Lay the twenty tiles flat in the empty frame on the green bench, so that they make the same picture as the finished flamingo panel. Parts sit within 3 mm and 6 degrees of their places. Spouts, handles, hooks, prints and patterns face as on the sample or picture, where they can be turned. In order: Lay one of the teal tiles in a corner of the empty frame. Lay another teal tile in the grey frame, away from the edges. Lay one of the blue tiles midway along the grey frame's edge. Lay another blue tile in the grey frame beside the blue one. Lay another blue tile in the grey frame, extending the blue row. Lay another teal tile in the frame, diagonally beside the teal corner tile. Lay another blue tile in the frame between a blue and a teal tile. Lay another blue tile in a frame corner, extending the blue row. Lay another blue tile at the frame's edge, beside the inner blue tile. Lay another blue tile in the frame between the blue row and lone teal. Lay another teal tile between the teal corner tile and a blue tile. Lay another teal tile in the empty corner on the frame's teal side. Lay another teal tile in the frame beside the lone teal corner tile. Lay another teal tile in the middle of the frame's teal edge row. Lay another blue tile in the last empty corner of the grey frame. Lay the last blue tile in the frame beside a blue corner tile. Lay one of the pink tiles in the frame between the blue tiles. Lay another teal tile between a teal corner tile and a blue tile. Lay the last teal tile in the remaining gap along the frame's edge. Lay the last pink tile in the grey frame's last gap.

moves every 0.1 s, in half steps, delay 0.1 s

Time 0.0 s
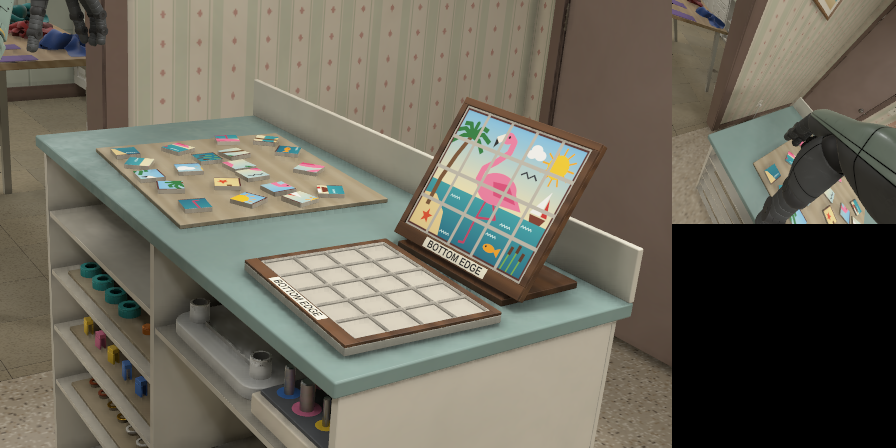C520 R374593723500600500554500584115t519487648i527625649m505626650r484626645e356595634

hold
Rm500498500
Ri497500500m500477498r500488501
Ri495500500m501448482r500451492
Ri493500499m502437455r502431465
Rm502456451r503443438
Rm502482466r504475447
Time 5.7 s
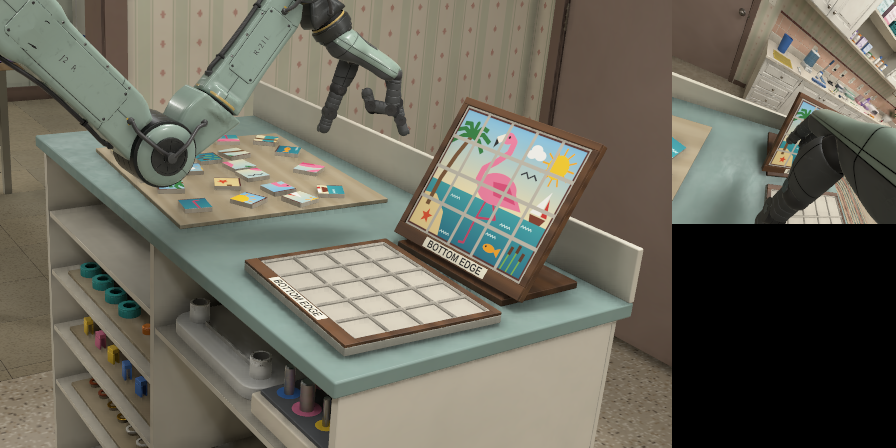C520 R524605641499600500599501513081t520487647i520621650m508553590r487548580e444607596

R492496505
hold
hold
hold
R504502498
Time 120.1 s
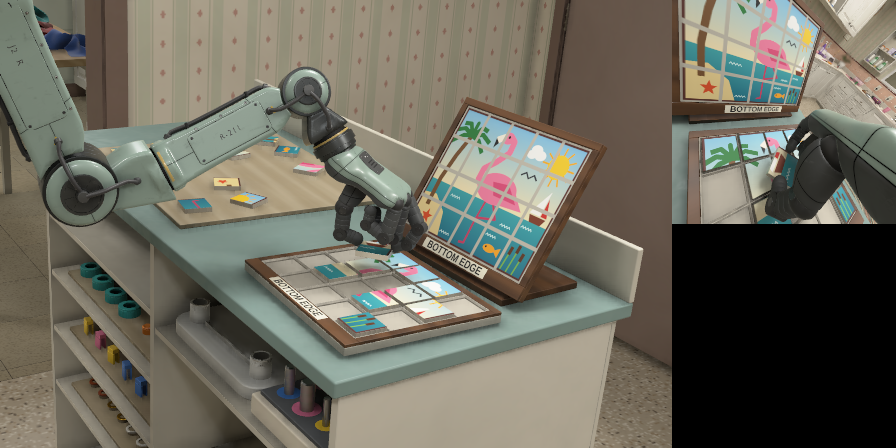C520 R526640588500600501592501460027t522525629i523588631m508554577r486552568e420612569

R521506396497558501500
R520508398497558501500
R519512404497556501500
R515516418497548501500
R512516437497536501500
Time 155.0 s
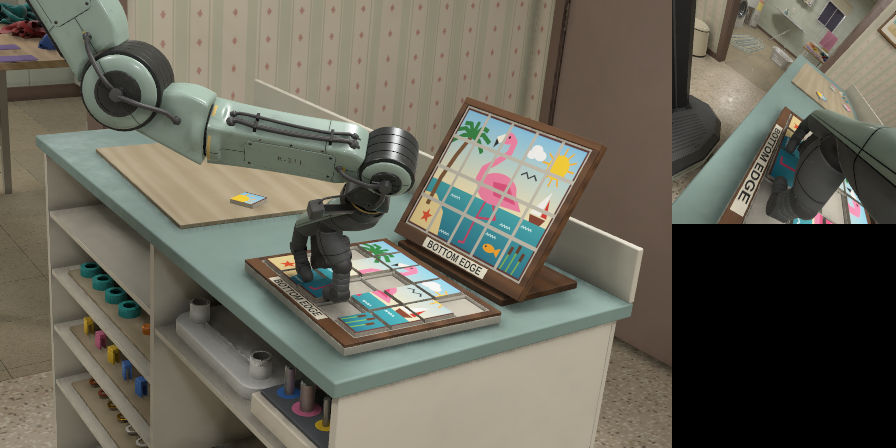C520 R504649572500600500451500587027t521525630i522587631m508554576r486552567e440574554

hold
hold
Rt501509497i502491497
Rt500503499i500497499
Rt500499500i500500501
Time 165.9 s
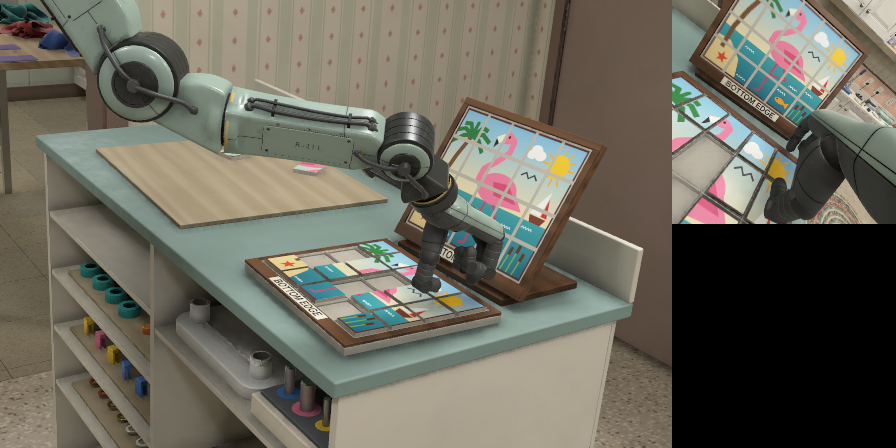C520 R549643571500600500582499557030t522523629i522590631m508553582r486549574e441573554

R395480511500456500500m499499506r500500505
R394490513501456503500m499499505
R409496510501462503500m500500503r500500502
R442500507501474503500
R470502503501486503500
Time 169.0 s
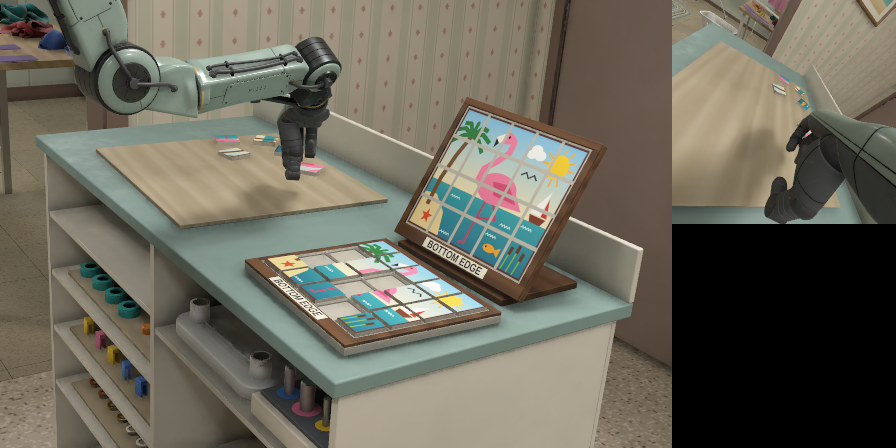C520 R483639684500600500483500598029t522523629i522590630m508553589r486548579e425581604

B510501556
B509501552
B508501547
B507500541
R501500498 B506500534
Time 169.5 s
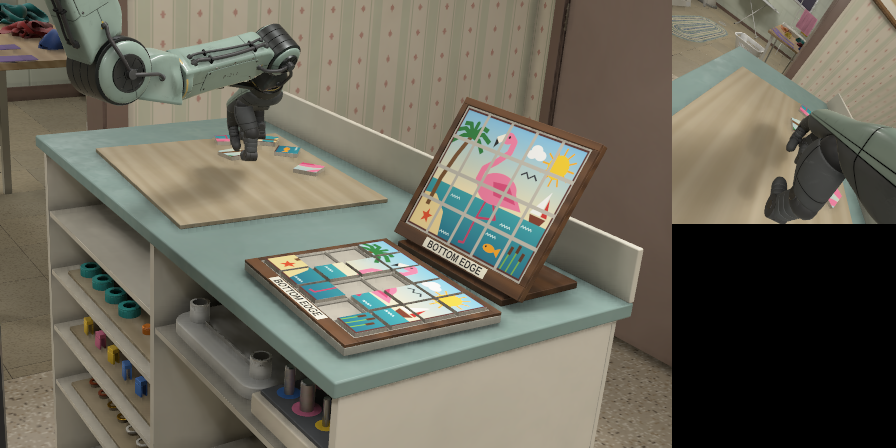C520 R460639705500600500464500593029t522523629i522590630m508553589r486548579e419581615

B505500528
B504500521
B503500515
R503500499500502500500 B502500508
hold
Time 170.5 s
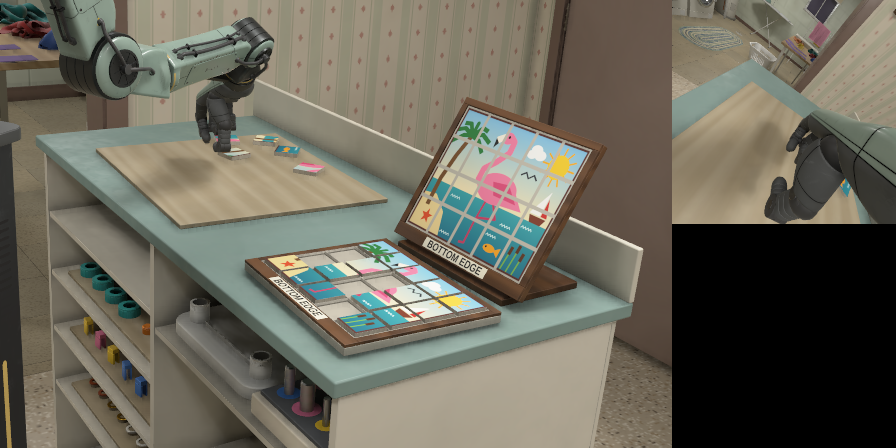C520 R449639713500600500456500590029t522523629i522590630m508553589r486548579e417581619

Re500522500
Re502528501
Re501532503
Re502534504
Re502536504
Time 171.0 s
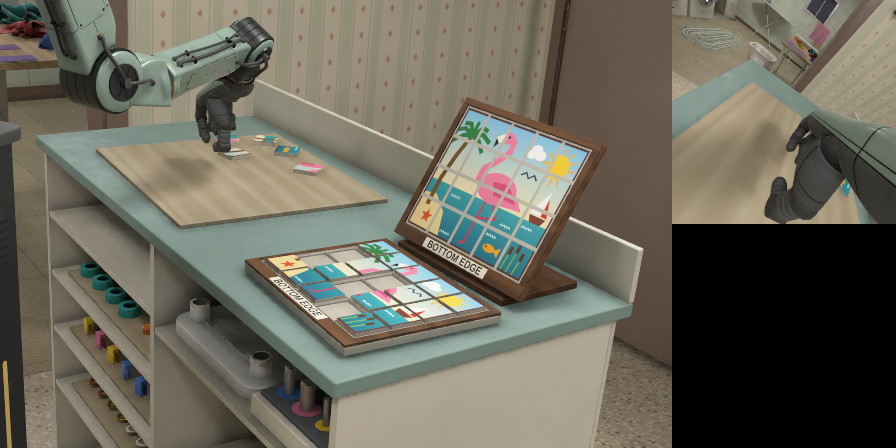C520 R449639713500600500456500590029t522523629i522590630m508553589r486548579e417589619

Re504538505
Re504538505
Re503534507
Re503530507
Re504526505
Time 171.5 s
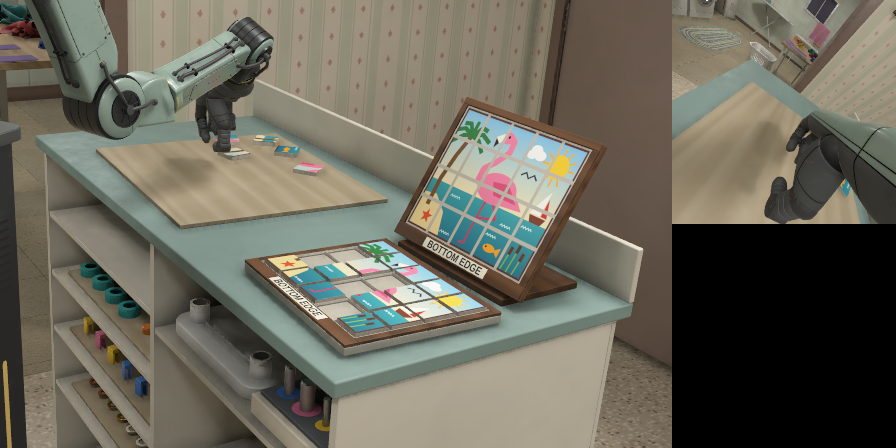C520 R449639713500600500456500590029t522523629i522590630m508553589r486548579e418599620

R500502500e504522505
Re502514504
hold
hold
hold
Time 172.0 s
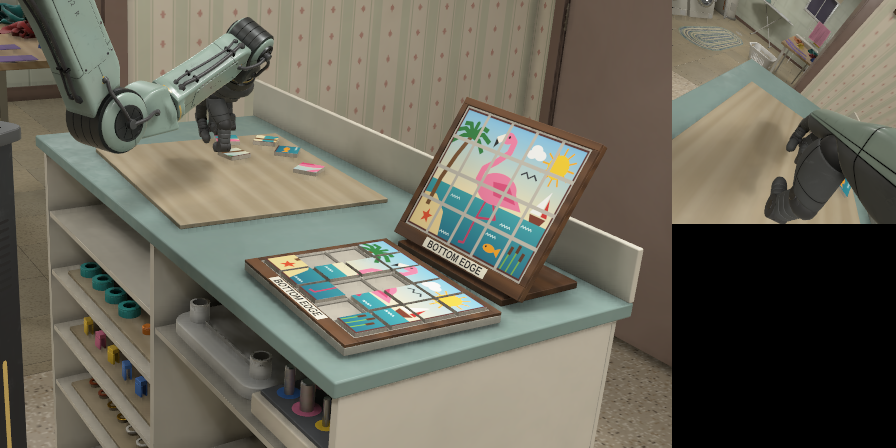C520 R449639713500600500456500590029t522523629i522590630m508553589r486548579e418602621

hold
R503502511500496500500
R505502526500492500500
R511502551500486500500
R516504573500480500500
R519504577500478500500
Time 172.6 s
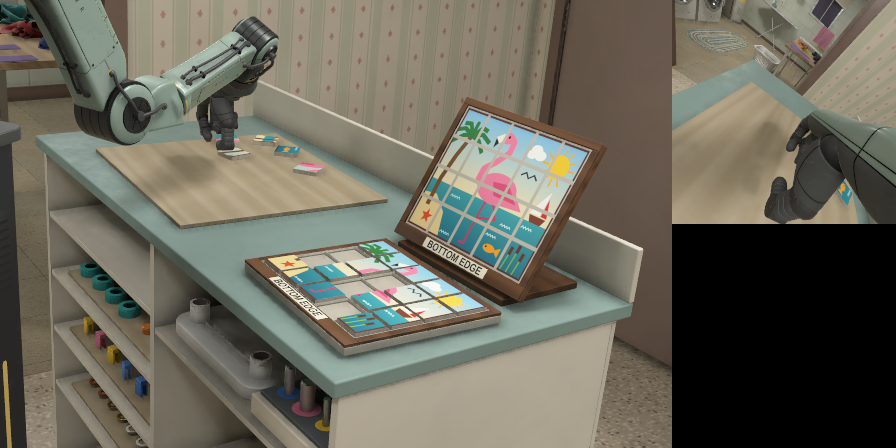C520 R451640721500600500449500586029t522523629i522590630m508553589r486548579e424596631

R517508564500480500500
R513508555501484498500
R511510551503486499500
R510512548503486499500
R509516538501488498500
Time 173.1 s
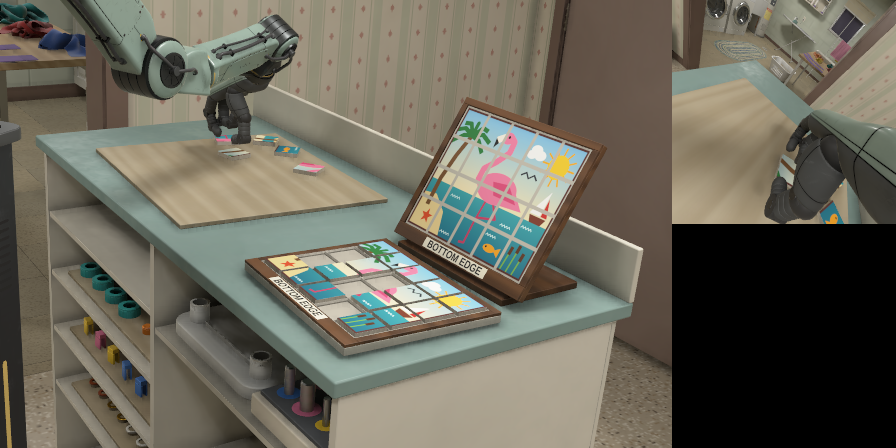C520 R454643738500600499435500576029t522523629i522590630m508553589r486548579e433581648

R507518527501492498500
R503512514
hold
hold
hold
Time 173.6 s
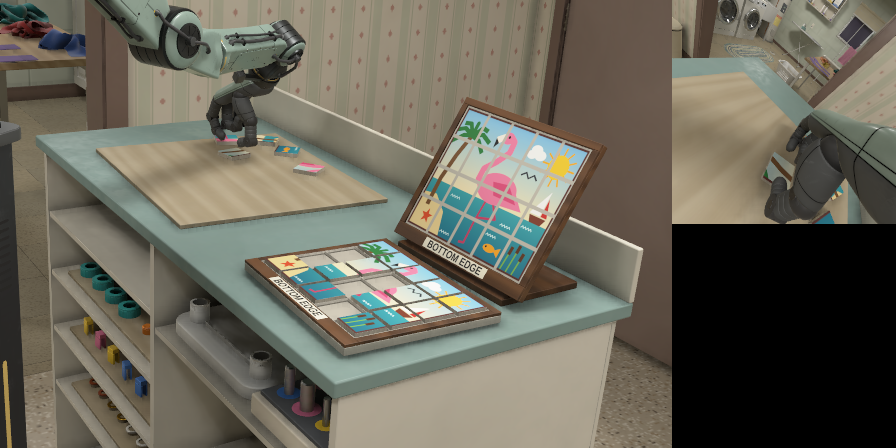C520 R456645743500600500431500572029t522523629i522590630m508553589r486548579e435576653

hold
R501512503
R502522504499502502500
R503524502
R503520502
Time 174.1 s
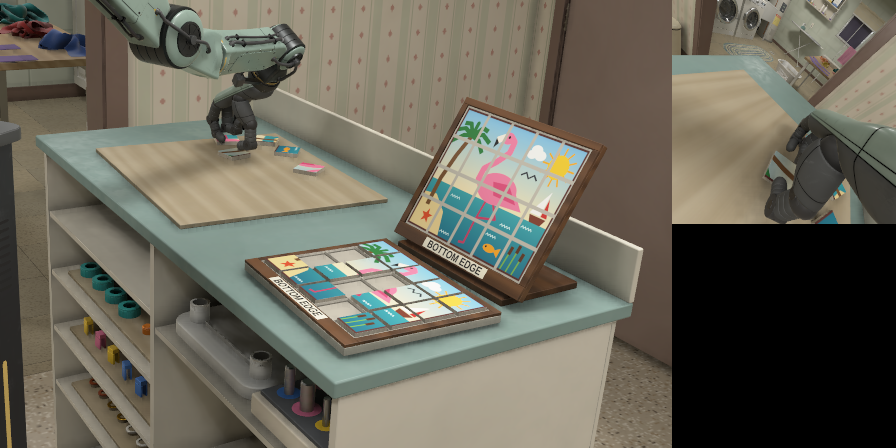C520 R456649744500600499432500573029t522523629i522590630m508553589r486548579e436573654

R500518500
R500512500
R500506500
hold
hold
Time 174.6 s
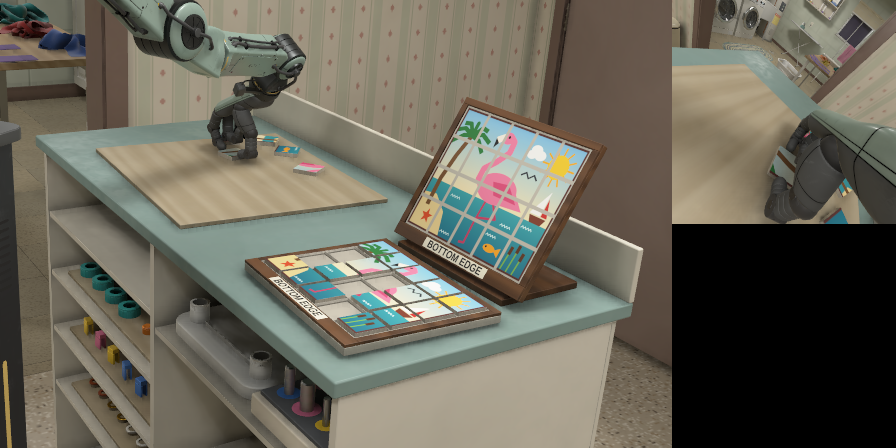C520 R456652744500600500432500573028t522524629i522589630m508553589r486548579e437572655

hold
Rt500503500i500497500
Rt500504500i500495500
Rt500502500i500498500
Rt500502500i500497499m500500499r500500499
R500496500m500500497r500501498
R500490500t500504499i500495499m500500496r500500497
R499480497500502500500m500500496r500500497
R501470494500504500500t501505498i501495499r500500497
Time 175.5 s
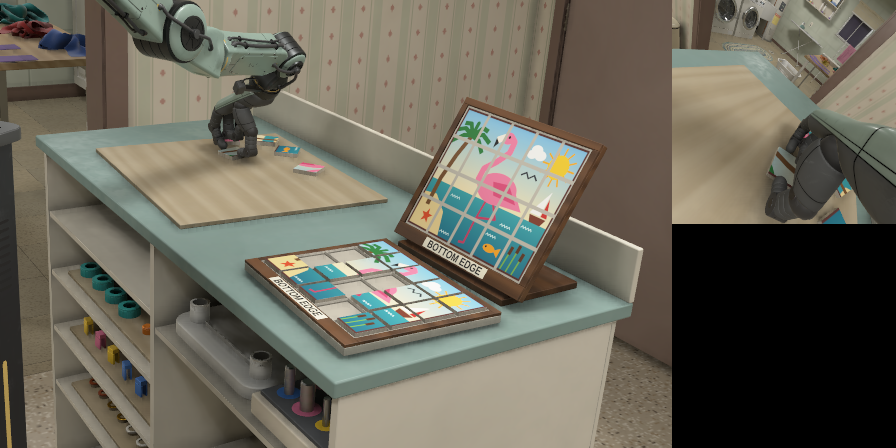C520 R456650744500600500432500574027t522524629i522587631m508553585r486549576e436574654

R507468485500510500500t501506498m500500498r500501497
R513470475502520501500t500507498i501494498m500500497
R516474463500526500500i501493498r500501498
R521480454500532500500
R523484446500540500500t500508498i501492498m500500498r500501498
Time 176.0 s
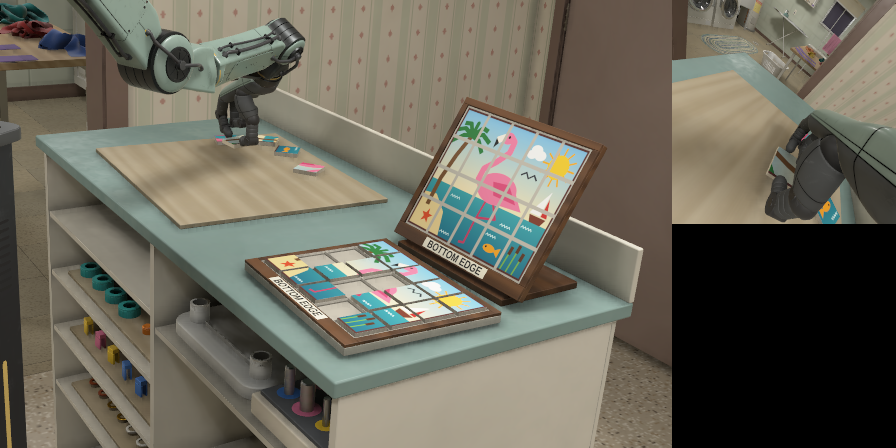C520 R460642736500600500448500586026t522525629i522587631m508553582r486550573e431587642

R526490438499544502500t500509498i501491497m500501498r500500498
R532494428499550502500
R536498419500558500500t501510497i502490496m500500498r500500498
R539502413498562499500
R539502413498562499500t501512496i502488496m500500497r500501498
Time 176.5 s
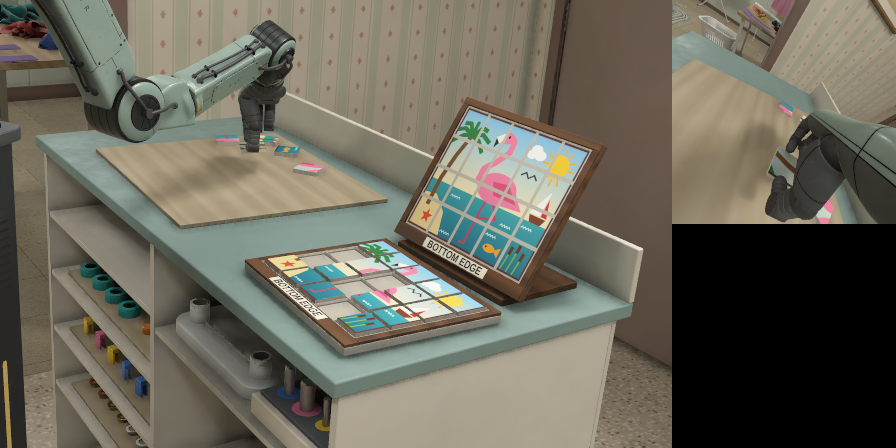C520 R468640718499600501490499600027t522525629i523587631m508553579r486550570e424599625

R538502415500562500500
R540502415498564499500
R540502415498564499500
R540500415498562499500
R538502415497562501500
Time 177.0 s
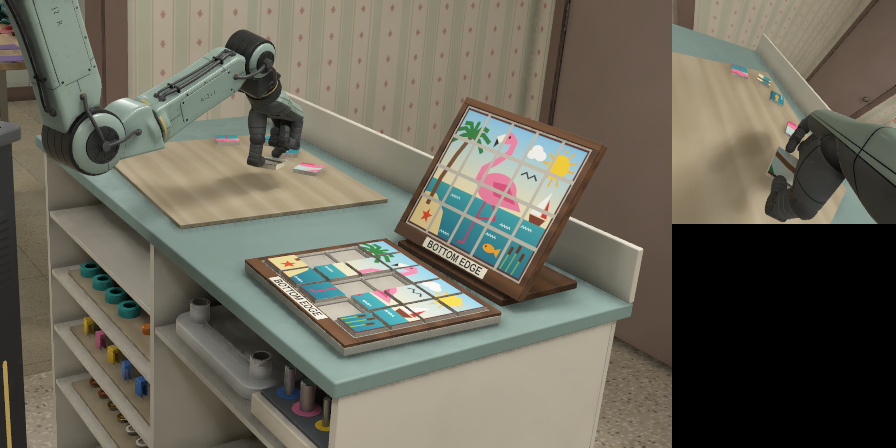C520 R480640692500600501553499585027t523525629i523587631m508553577r486551568e410608604

R539502413498564499500
R539502413498562499500m500501499r500501499
R540502415498562499500
R540502415496562500500
R540502415496562500500
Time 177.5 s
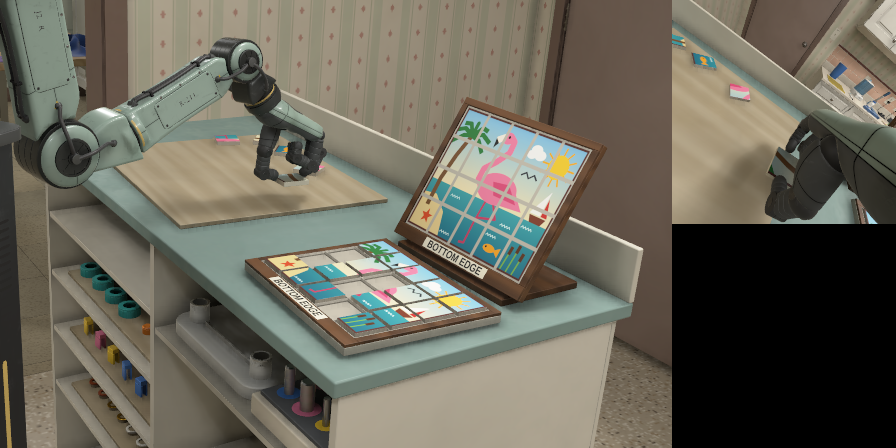C520 R490640669500600502592500540027t523525629i523587631m508554576r486552568e404610597

R540502415498564499500
R538502415498564499500
R539502413497562501500
R540502415497562501500
R540502415496564500500
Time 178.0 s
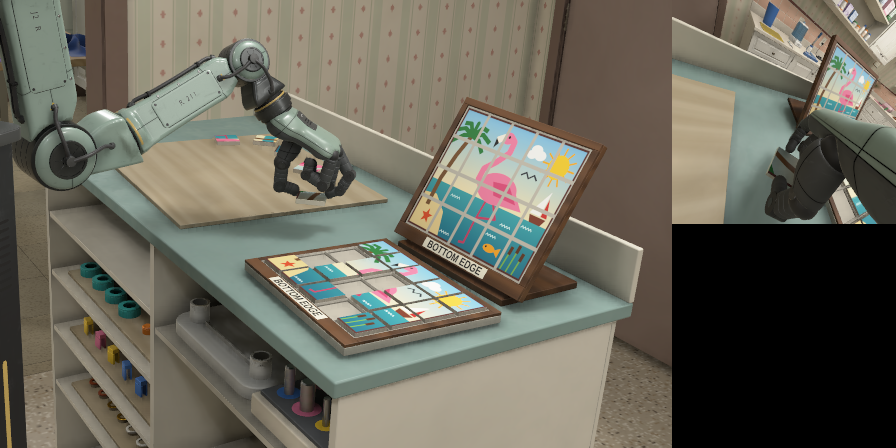C520 R500640647500600502599500487027t523525629i523587631m508554576r486552568e404610596

R540502415496564500500
R540502415497562501500
R539508416497562501500
R539512421497560501500
R535514428497554501500
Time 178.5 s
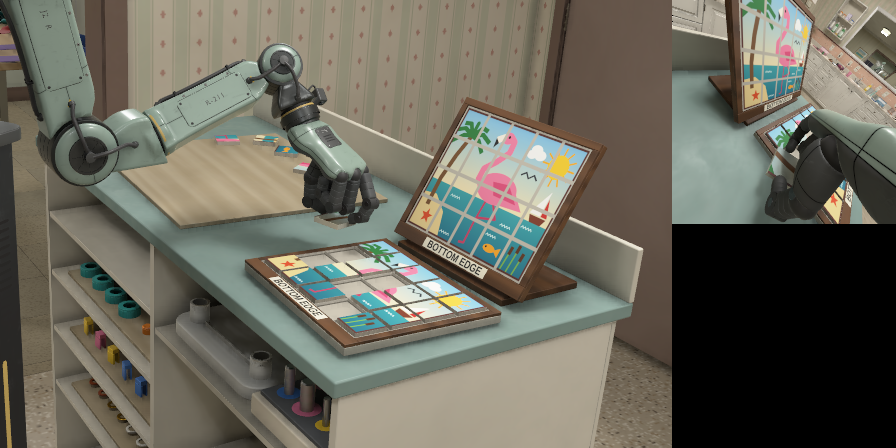C520 R512642622501600501571500430027t523525629i523587631m508554576r486552568e415608599

R528516442497542501500
R521516459497530501500
R513512475497518501500
R505508489497508501500
hold
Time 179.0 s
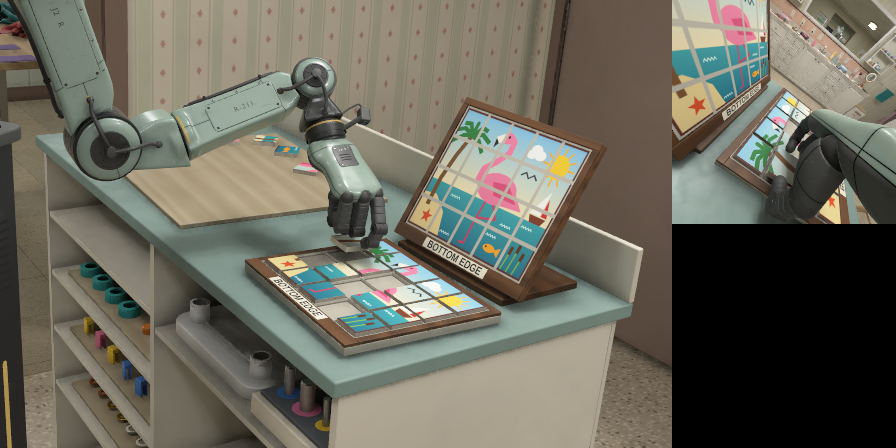C520 R517645612500600500551500414027t523525629i523587631m508554576r486552568e421606600

R500500500500500500500
hold
hold
R500508500
R497514501
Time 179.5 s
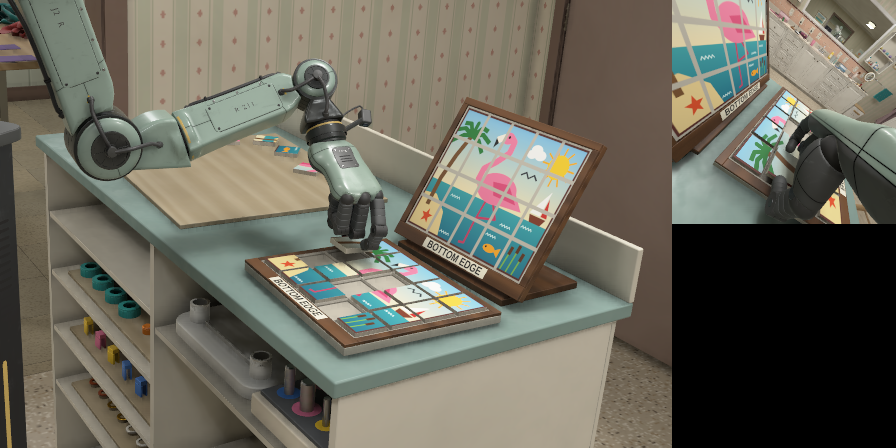C520 R517646612500600500551500414027t523525629i523587631m508554576r486552568e421606600

R496516500
R498516499
R498512499
R498508499
R500506500
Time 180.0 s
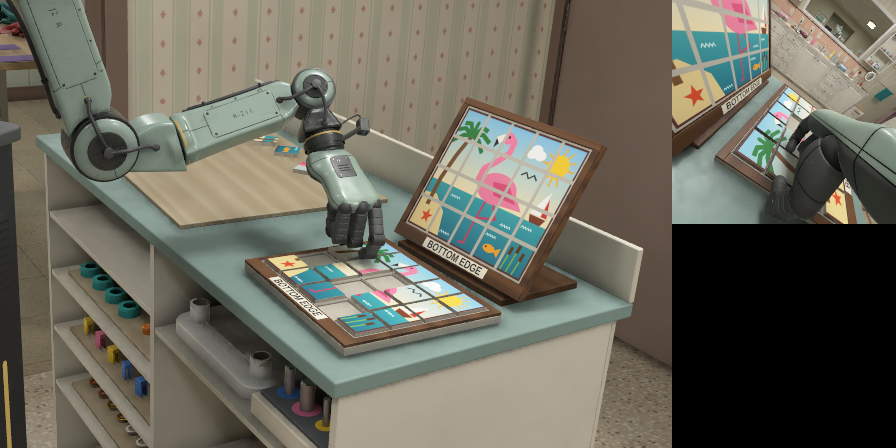C520 R516649612501600500551500414027t523525629i523587630m508554576r486552568e420607600

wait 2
Rt500506498i501494498
Rt501500500i500499500
Rt500499500i500501500
hold
Rt500498500i500502501
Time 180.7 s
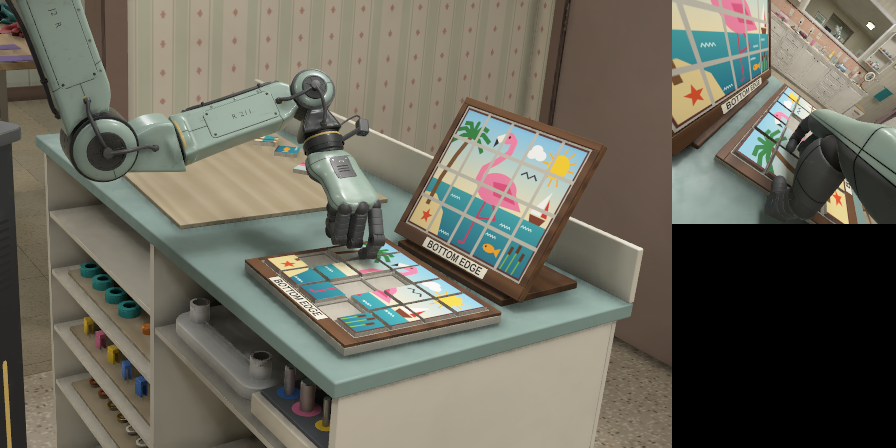C520 R516650612501600500551499414028t523524629i523587630m508554576r486552568e420607600

Ri500503501
R500500500
R500494500i499503501
R501486503i499503501
R500476507t499500500i499501500m500499503r500499503
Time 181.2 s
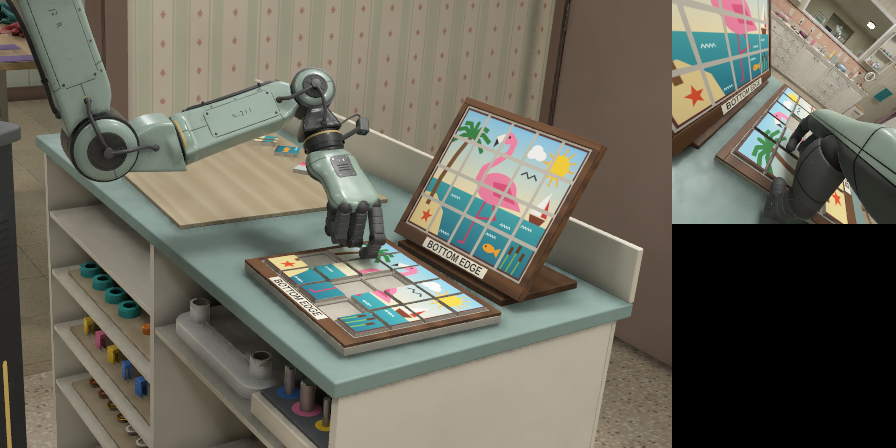C520 R516648612500600500551500414031t523522630i522590631m508554576r486552568e420606600

R495470523500496500500i500499500m500499507r500499506
R491470549500492500500t499500499m500500507r500499506
R487474574500488500500m500500507r500499506
R486480597500484500500m500499506r500498505
R483488609499482502500m500499505r500498505
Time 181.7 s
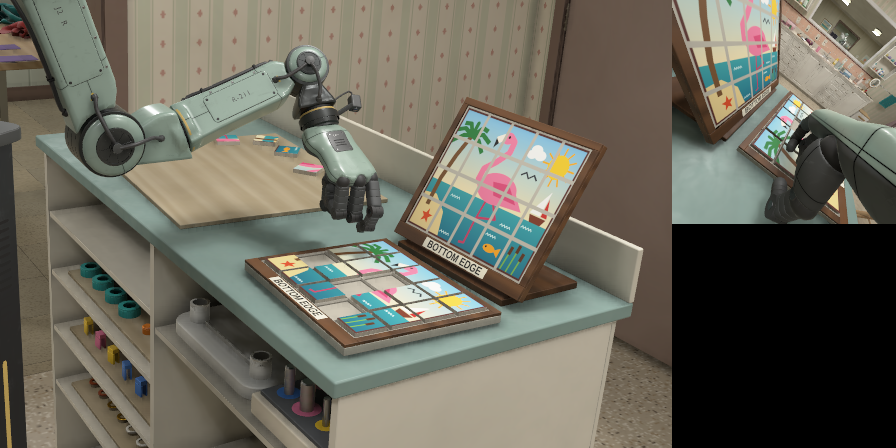C520 R514641628501600500558499419030t522522629i522590631m508553586r486550576e421605605

R482496613501480503500m500499503
R482498618502480501500m500500502
R480500617502480501500
R480500617502480501500
R483500616503480499500
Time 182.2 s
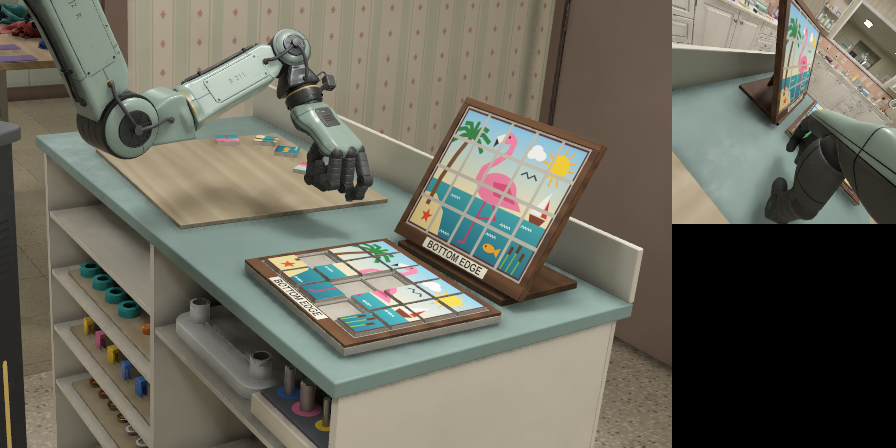C520 R508640659500600499572499431030t521522629i522590631m508552589r486548579e424601618

R483500616503480499500
R481500615502480501500
R483500616502480501500
R483500616502480501500
R481500615502480501500
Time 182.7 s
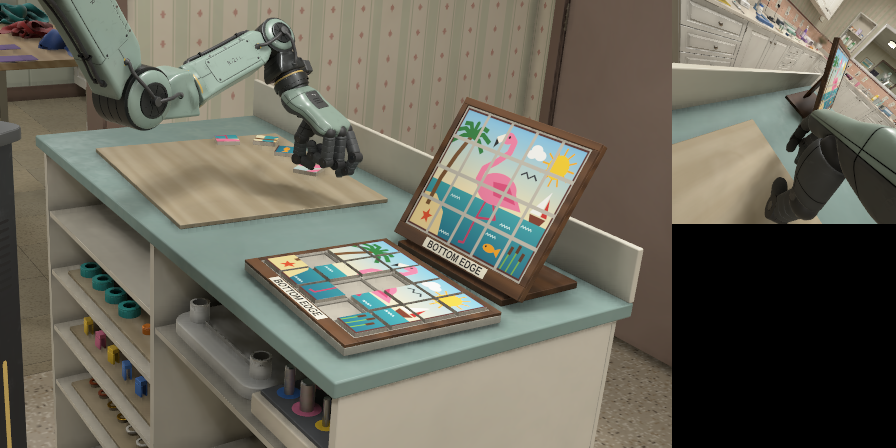C520 R503641692500600499584500446030t522522629i522590631m508552590r486548579e426593635

R481502615503480499500
R482508613503480499500
R482512606503482499500
R485514589502484501500
R491516569502488501500
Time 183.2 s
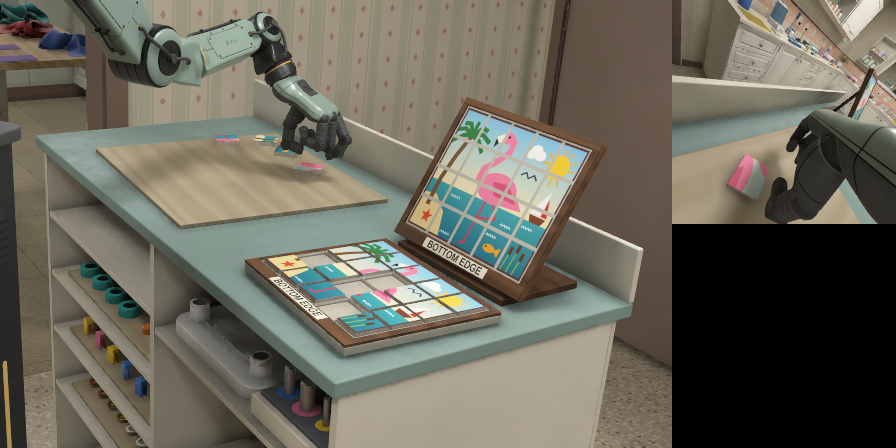C520 R498643719500600499592500460030t522522629i522590631m508552590r486548579e428582650

R497514543503492499500
R499508521
R500506507
R501502503
hold
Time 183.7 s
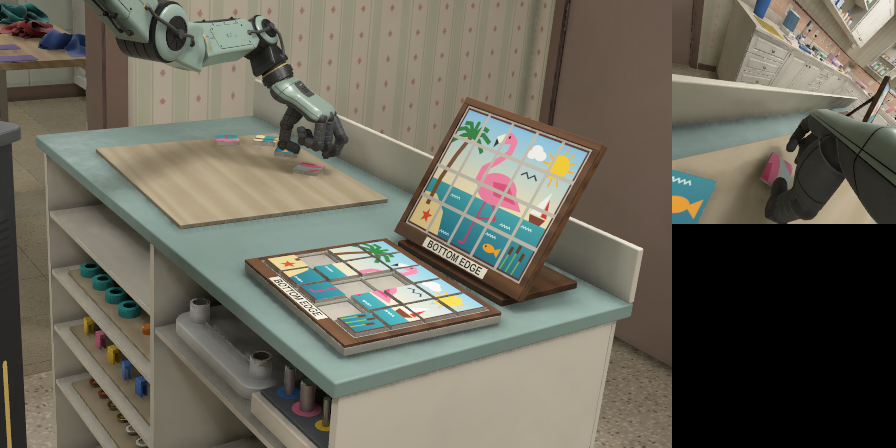C520 R497645727500600500594500465030t522522629i522590631m508552590r486548579e429574658

hold
R501510498
R501522498
R501526498
R500522500
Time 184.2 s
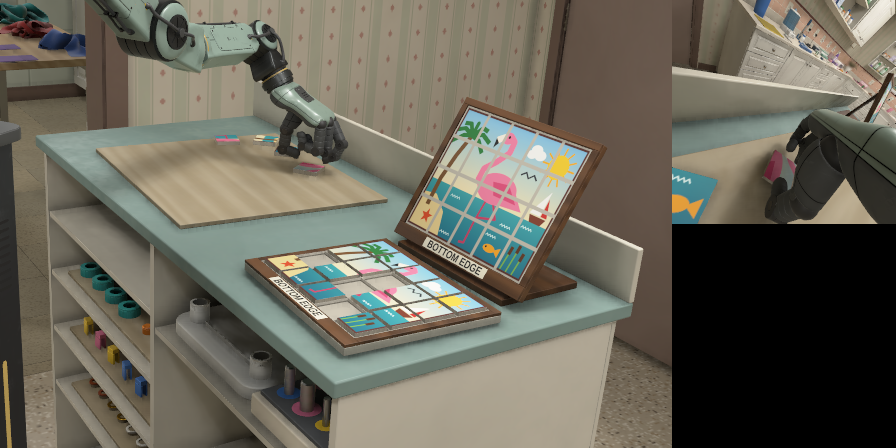C520 R497649727500600500594500465030t522522629i522590631m508552590r486548579e429573659

R500518500
R500512500
hold
hold
hold
hold
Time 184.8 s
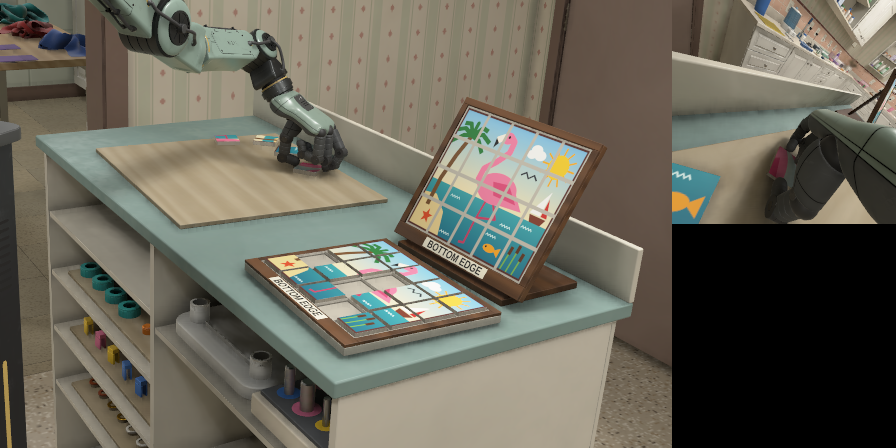C520 R497652727500600500594500465029t522523629i522589631m508552590r486548579e430572659

Rt501503500i500497500
Rt501505500i501496500
Ri500495500
Rt500501500i500498499
Rt500502499i501496498m500500498r500500498
Rt500504499i501495498m500500496r500500497
R500496500r500500497
R500484500t500504499i500494499m500500497r500501497
R500470500
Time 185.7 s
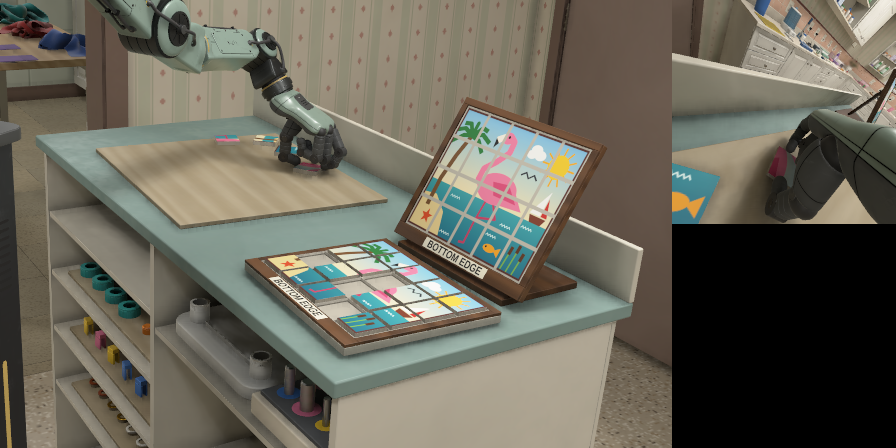C520 R497650727500600500594500465027t522524629i522587631m508553585r486549576e429573659

R500456500t500506498i501493498m500500497r500501497
R498456499
R498464499t500507498i501492498m500500497r500500497
R500476500
Rt500508497i501491497m500501497r500501498
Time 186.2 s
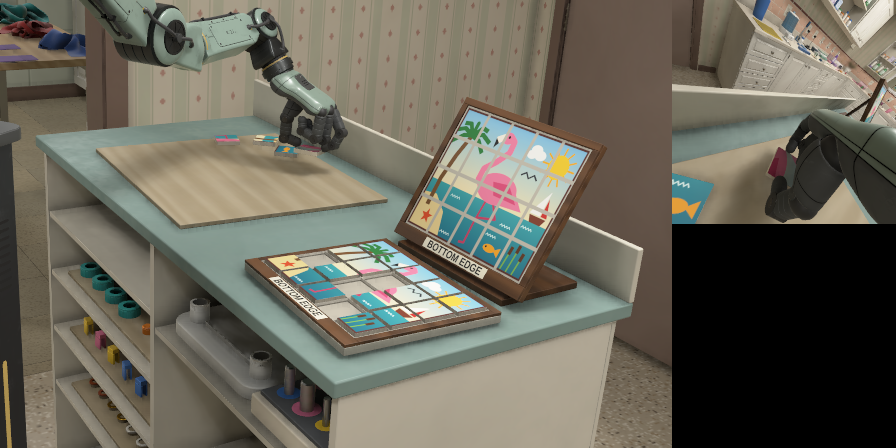C520 R497641727500600500594500465026t522524629i522587631m508553581r486550572e428575657

hold
Rt500510497i502490496m500500498r500501498
hold
Rt500511497i502488496m500500498r500500498
hold
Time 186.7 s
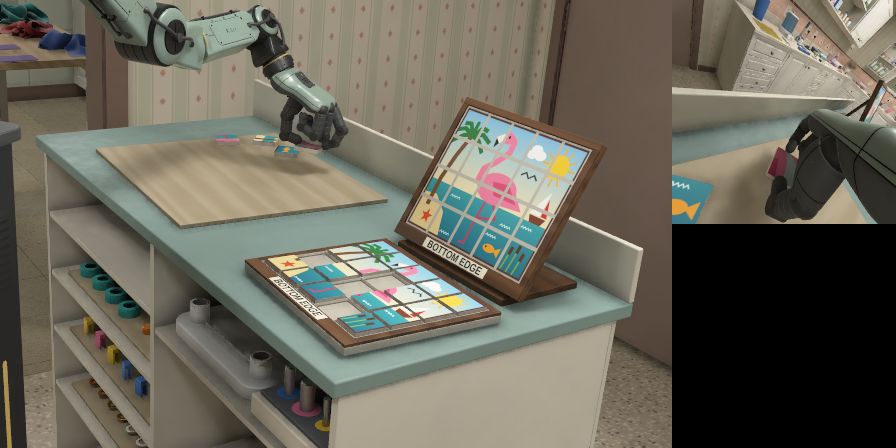C520 R497640727500600500594500465027t522525629i522587631m508553578r486551569e428575657

R500500500
R500502500m500501498r500501499e501488503
Re502476504
Re502468504
R500498500e502466504
Re502470504
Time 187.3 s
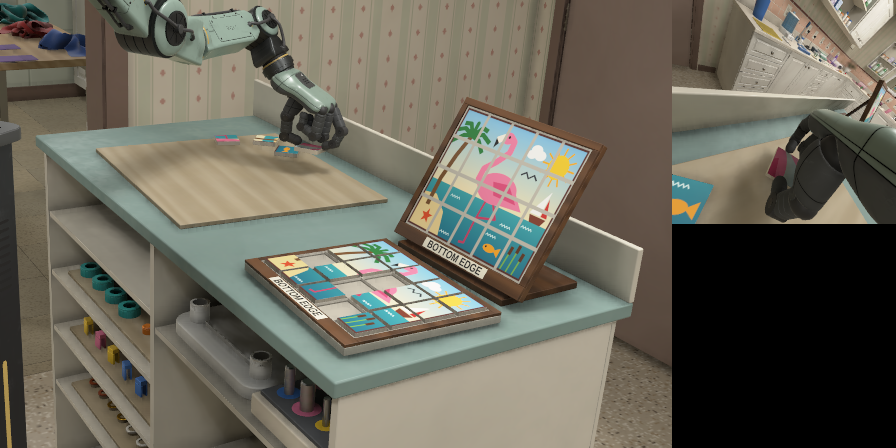C520 R497641727500600500593500465027t522525629i522587631m508554576r486552568e429569658

R500498500
hold
hold
R500500500
hold
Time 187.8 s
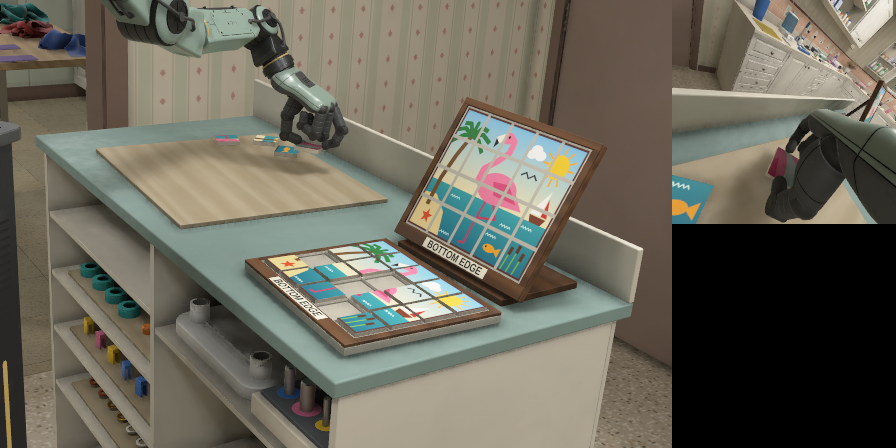C520 R497641727500600500594500465027t522525629i522587631m508554576r486552568e429567658

hold
R501500494500496500500
R503500483500492500500
R507500469500484500500
R510498457500478500500
R510498450500476500500
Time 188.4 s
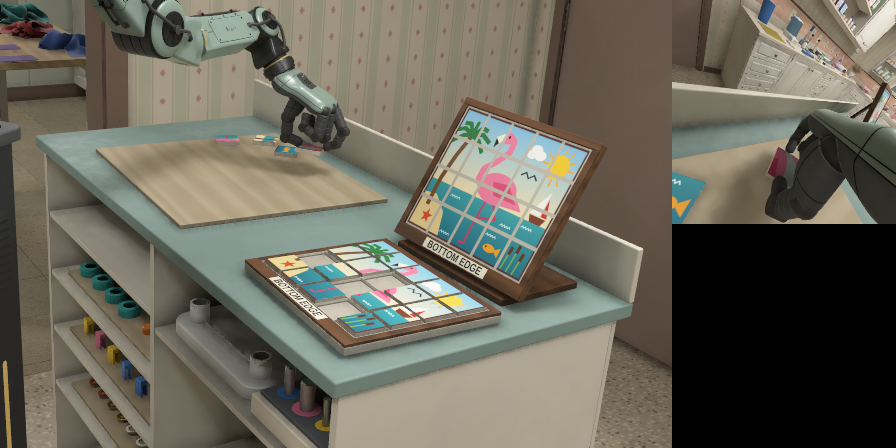C520 R498641723500600500596500473027t522525629i522587631m508554576r486552568e427577649

R511500443500472500500
R513500436500468500500
R516500428500466500500
R517500422500462500500
R518500413500458500500
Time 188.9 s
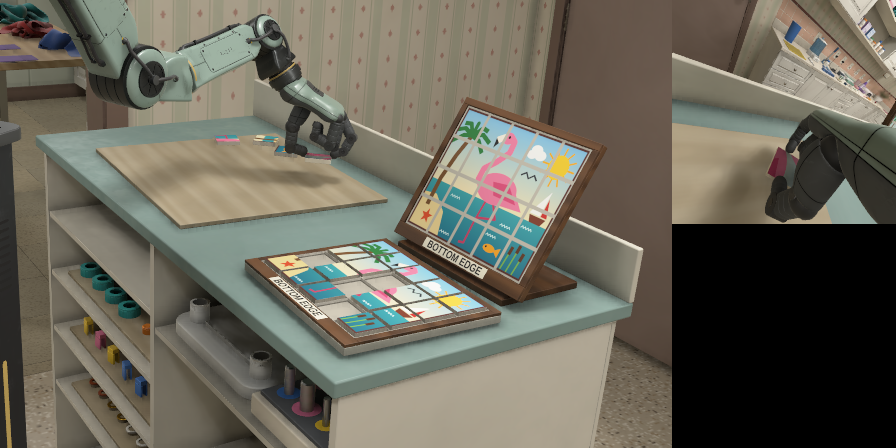C520 R502640705500600500600500503027t522525629i522587631m508554576r486552568e422592627

R521500405500454500500
R521500405500452500500
R518500408500454500500
R518500413498456499500
R520502414498458499500
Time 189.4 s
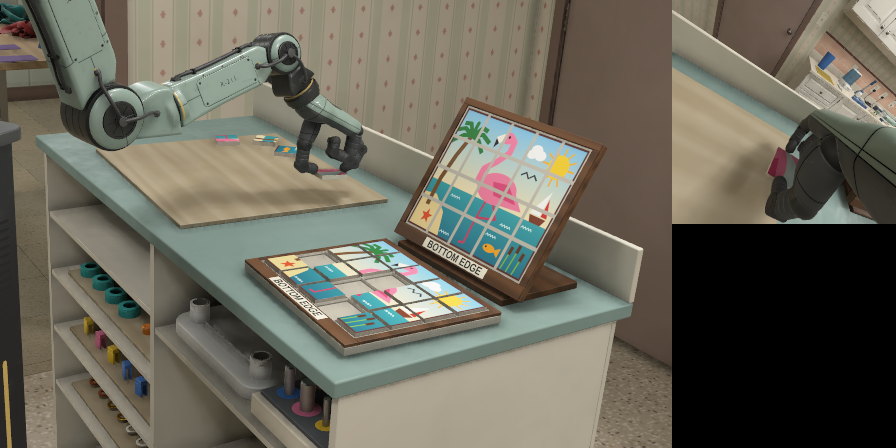C520 R507640680500600500589500545027t522525629i522587631m508554576r486552568e417599606

R520502414499458502500
R518500413499456502500
R519500411500454500500
R519500411500454500500
R520500409498454499500
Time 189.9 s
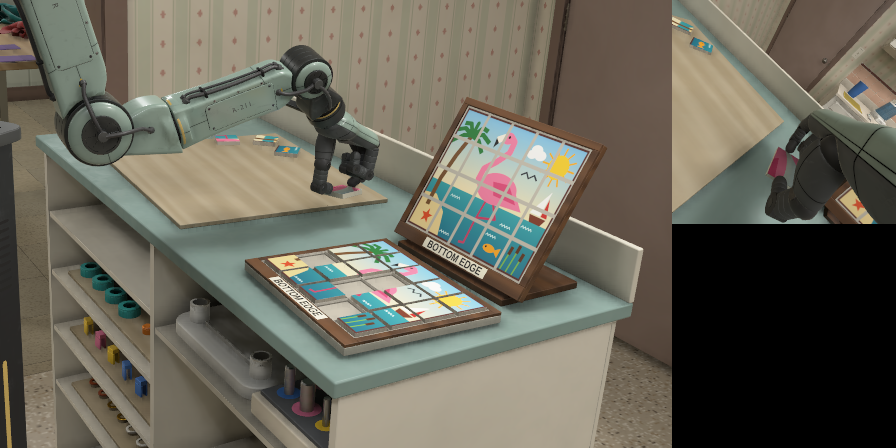C520 R513640656500600500563499577027t522525629i522587631m508554576r486552568e420600597

R522500403497452501500
R523500397499450502500
R525500389499446502500
R525500382497440501500
R526502380497438501500
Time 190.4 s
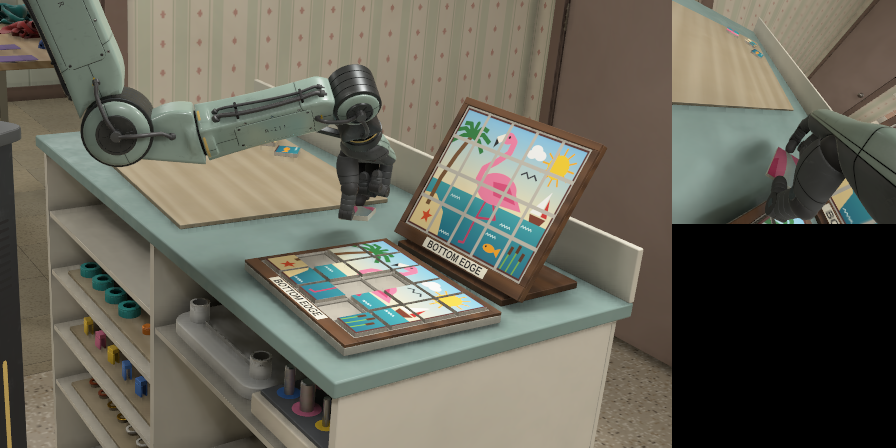C520 R519640627501600501520499598027t522525629i522587631m508554576r486552568e435595589

R526504380496440502500
R526506385496442502500
R524510395496448502500
R520512409496454502500
R514514427497462501500
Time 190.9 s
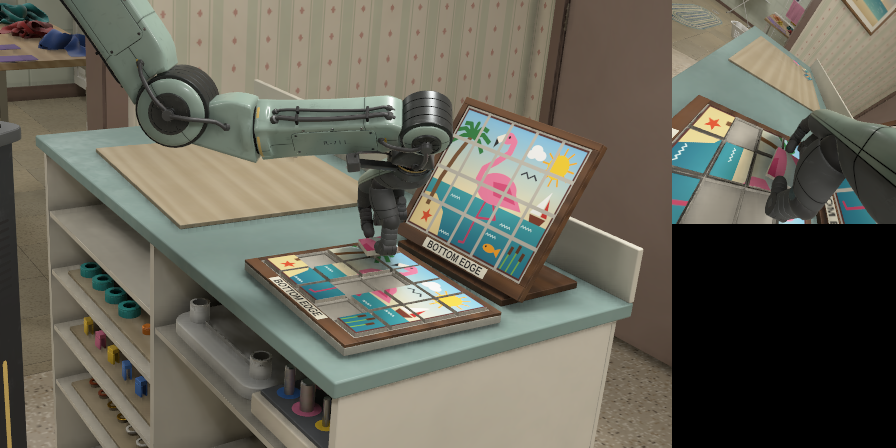C520 R526642597501600501467499594027t522525630i522587631m508554576r486552568e457582579

R510512445497470501500
R505510468497482501500
R503506488497492501500
hold
R500500500497500501500
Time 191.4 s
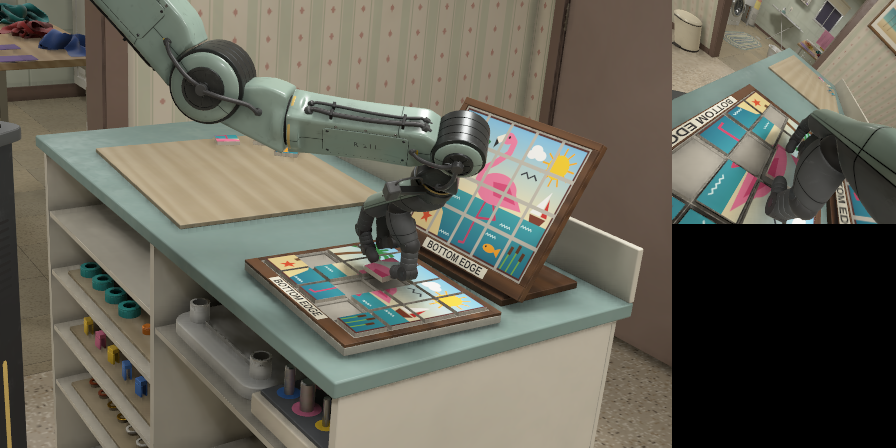C520 R528645586500600501450499586027t522525630i522587631m508554576r486552568e464575576

hold
hold
R502506501498504499500
R502516501500506500500
R502518501500504500500
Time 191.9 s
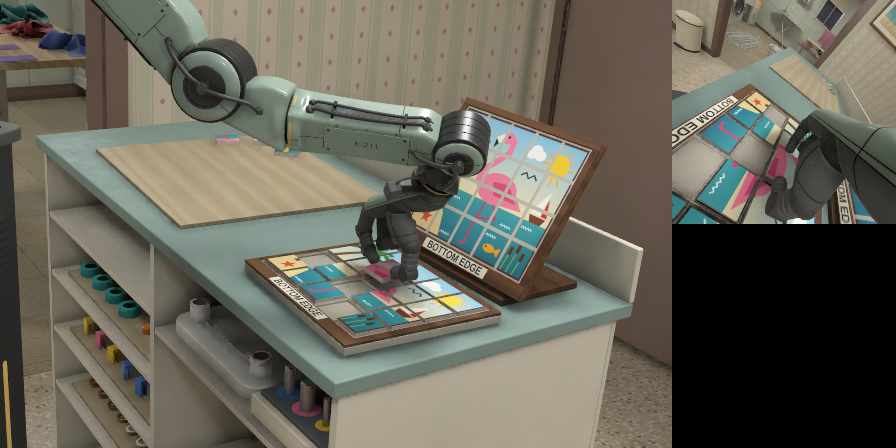C520 R529646586500600500451501587027t522525630i522587631m508554576r486552568e464575576

R502514501500502500500
R500512500500502500500
R500508500
hold
hold
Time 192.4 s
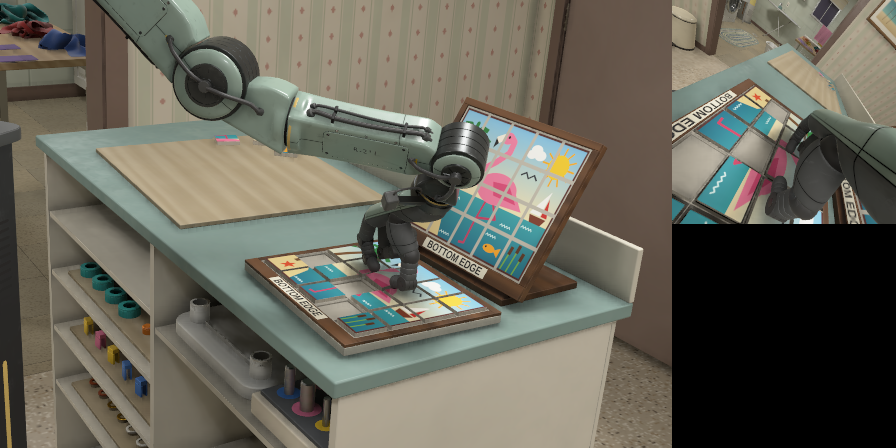C520 R529649586500600500453500588027t522524630i522587631m508554576r486552568e465574576

Rt501509497i501491498
Rt500503499i500497499
Rt500499500i500501500
hold
Rt500498500i500501500
Ri500502500
